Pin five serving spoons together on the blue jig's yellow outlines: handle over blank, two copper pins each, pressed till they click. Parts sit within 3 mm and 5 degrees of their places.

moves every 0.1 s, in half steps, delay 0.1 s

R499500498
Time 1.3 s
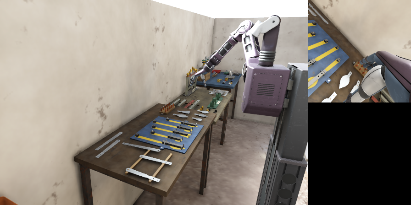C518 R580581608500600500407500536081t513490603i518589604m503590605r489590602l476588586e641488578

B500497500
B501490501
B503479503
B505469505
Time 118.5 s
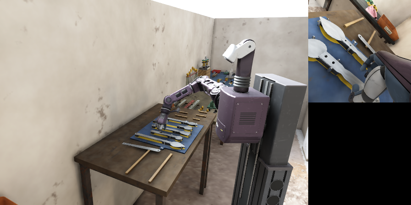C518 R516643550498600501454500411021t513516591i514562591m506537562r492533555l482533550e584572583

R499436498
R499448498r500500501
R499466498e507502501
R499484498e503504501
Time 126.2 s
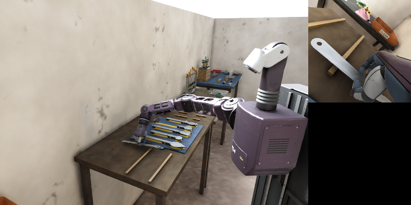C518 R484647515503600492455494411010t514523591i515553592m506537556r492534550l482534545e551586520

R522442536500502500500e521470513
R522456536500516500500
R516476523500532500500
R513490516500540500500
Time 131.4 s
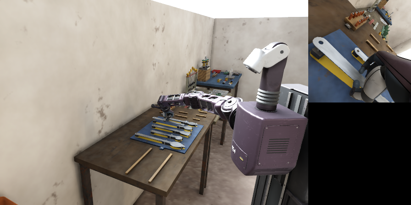C518 R525645592501600497547503588010t515523591i515553592m506537556r492535550l482534545e562583525

hold
hold
hold
R504500498499496498500
R506502498498494496500
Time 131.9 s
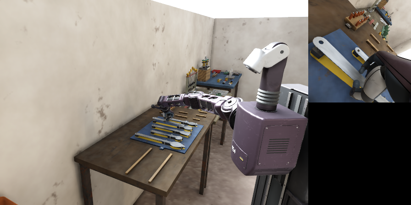C518 R525645592501600497547502588010t515523591i515553592m506537556r492535550l482534545e562583525

R506504498500494496500
R504504498
R503504497
R501504497
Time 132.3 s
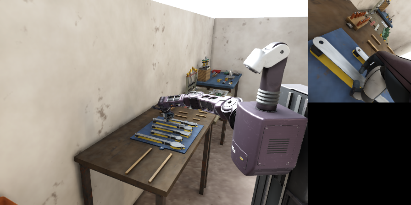C518 R526646592504600497544501590010t515523591i515553592m506537556r492535550l482534545e562583525

R501504497
R501504497
R500504496
R500506496
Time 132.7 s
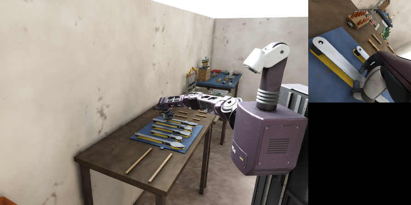C518 R526648592503600497544501590010t515523591i515553592m506537556r492535550l482534545e562584525

hold
hold
hold
R499500498498500496500
R499500498498502494500
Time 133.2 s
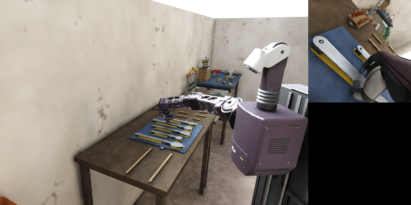C518 R526648592503600497544501590010t515523591i515553592m506537556r492535550l482534545e561585525

Rt499502499i501496498
R501502497
hold
hold
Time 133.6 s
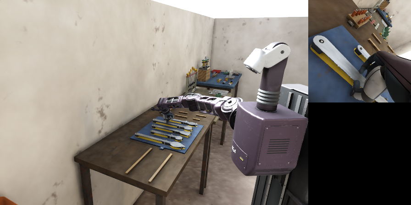C518 R526648592506600496545501589010t515523591i515553592m506537556r492535550l482534545e559586524

hold
hold
Ri501497499
Rt500501500i500499500
R501498497t500499500i500501500
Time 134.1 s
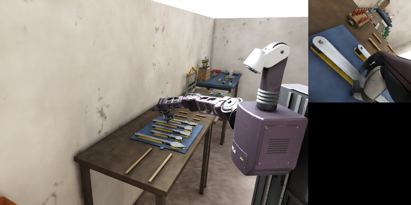C518 R526649592506600496545501589010t515523591i515553592m506537556r492535550l482534545e559586524

Rt500496500i500503500
Rt499494501i499506500
Rt499493500i499508500m500500503r500500502l500500501
Rt499497499m500500504r500500503l500499503
